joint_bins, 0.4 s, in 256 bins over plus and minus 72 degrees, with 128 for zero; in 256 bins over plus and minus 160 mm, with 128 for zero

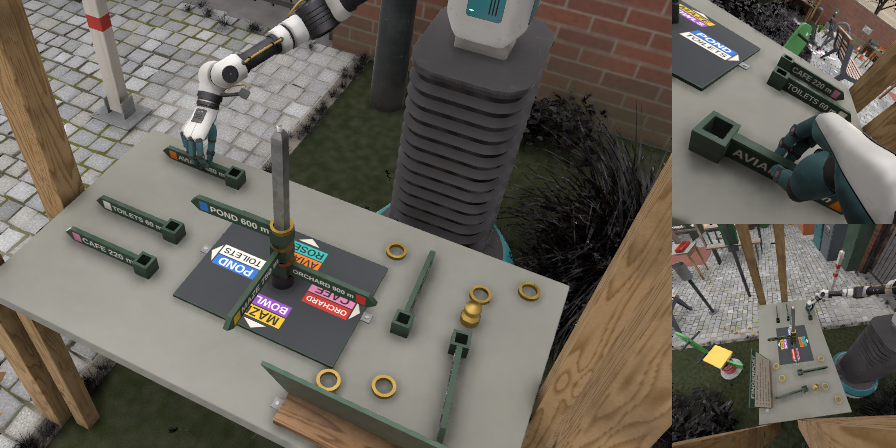R joints 13 49 62 80 -43 -32, 471 -564 28, 16 17 -97, 99 -3 16, 6, tips 18 43 122, 23 64 124, 4 63 129, -10 40 66, -21 39 60. Torso joints 344. Base. Camera 1508 256 1187, -63 -27 -73, -43 90 4

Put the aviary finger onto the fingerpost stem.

120 135 144 122 128 148 0 128 128 128 128 128 128 128 128 128 128 128 128 128 128 128 128 128 128 128
